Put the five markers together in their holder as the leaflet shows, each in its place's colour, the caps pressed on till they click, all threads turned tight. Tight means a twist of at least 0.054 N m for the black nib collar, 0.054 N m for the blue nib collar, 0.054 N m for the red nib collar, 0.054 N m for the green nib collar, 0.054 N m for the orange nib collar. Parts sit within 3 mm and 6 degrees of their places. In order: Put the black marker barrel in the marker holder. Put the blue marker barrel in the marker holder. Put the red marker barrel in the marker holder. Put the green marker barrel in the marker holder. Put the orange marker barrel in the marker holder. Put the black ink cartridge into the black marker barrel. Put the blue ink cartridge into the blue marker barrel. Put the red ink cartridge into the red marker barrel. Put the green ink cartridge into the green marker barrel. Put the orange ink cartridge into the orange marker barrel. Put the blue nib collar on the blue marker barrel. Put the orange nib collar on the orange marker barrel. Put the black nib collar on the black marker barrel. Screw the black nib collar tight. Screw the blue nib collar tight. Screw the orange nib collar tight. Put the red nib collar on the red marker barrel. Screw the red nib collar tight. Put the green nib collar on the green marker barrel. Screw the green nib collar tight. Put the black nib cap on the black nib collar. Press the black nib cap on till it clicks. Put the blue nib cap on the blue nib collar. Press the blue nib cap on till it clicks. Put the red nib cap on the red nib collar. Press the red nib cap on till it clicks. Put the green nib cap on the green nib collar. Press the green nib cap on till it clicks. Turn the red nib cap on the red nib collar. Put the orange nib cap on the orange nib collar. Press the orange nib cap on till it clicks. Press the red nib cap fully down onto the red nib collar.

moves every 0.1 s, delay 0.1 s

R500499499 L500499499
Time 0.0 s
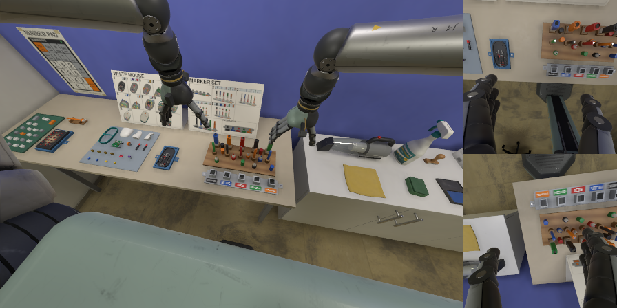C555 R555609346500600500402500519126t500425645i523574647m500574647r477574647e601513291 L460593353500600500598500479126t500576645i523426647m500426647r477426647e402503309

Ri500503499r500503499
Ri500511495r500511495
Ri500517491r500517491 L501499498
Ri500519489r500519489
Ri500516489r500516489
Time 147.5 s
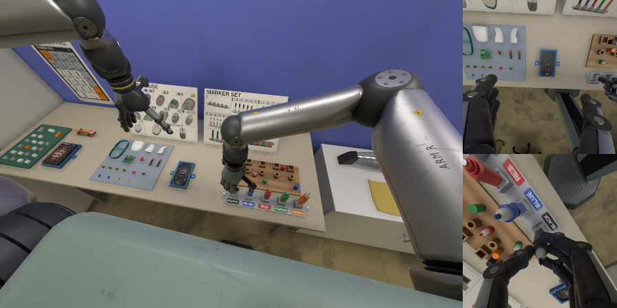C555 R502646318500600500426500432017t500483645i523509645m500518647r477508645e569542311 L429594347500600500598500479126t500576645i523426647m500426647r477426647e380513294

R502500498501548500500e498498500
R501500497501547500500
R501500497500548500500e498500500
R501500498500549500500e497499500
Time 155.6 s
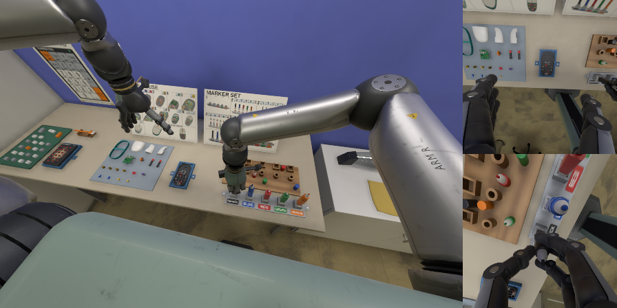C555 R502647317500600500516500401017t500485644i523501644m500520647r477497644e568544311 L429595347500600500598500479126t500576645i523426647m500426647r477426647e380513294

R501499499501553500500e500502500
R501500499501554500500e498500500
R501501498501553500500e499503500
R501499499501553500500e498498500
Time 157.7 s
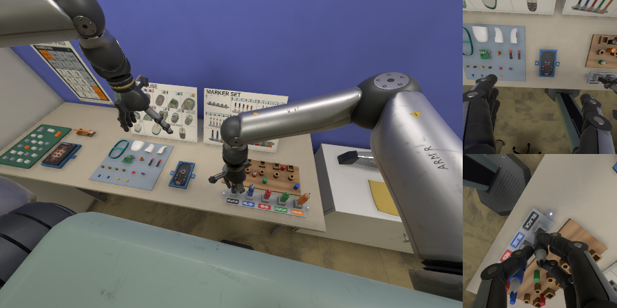C555 R502646317501600500448500586026t500480644i523506644m500524647r477502644e568543311 L429594347500600500598500479126t500576645i523426647m500426647r477426647e380513293

Rt500498501r500515502
Ri500505501m500498500
Rt500501500m500498500
Ri500502500m500497500
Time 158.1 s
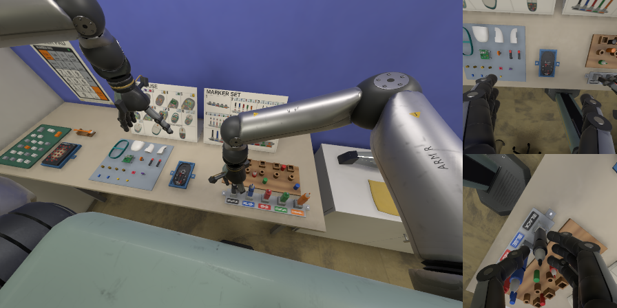C555 R502646317501600500448500586034t500475645i523520646m500527646r477520647e568543311 L429594347500600500598500479126t500576645i523426647m500426647r477426647e380513293

Ri500501500m500497500
Rm500497500
hold
R501500498500497500500
R500499498500478500500
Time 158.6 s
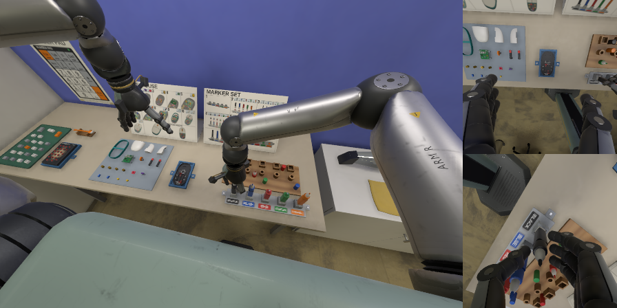C555 R502647317501600500448500585029t500476645i523522646m500523646r477521647e568543311 L429594347500600500598500479126t500576645i523426647m500426647r477426647e380513293

R500499499500458501500e494487499
R501499499500449501500
R501499499500447500500
R500499499500447500500e492487499
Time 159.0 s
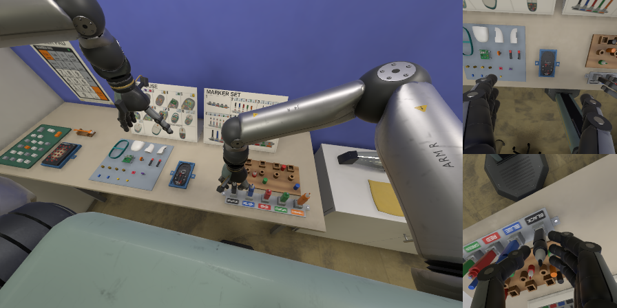C555 R502647317500600500409500541029t500476645i523522646m500522646r477521647e567539310 L429594347500600500598500479126t500576645i523426647m500426647r477426647e380513293

R500499499499446500500
R501499499499447500500e491485498
R501499499500447500500
R501499499500446500500
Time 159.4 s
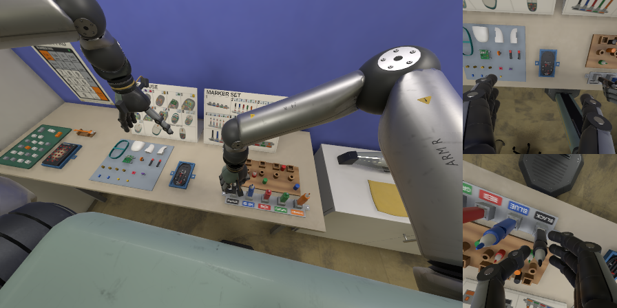C555 R502647317500600500407500463029t500476645i523522646m500522646r477522647e564533310 L429595347500600500598500479126t500576645i523426647m500426647r477426647e380513293

R500499499500446500500e487483496
R500499499500447500500
R500499499500448500500
R501499499500446500500
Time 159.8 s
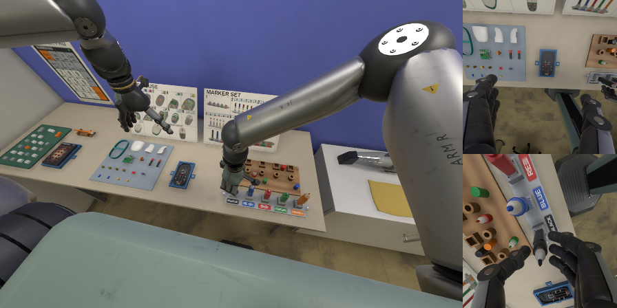C555 R502647317500600500470500405029t500476645i523522646m500522646r477522647e558525308 L429594347500600500598500479126t500576645i523426647m500426647r477426647e380513294

R501499499500446500500e494494498
R501499499500447500500e501503501
R501499499500447500500
R501499499500448500500e498500500
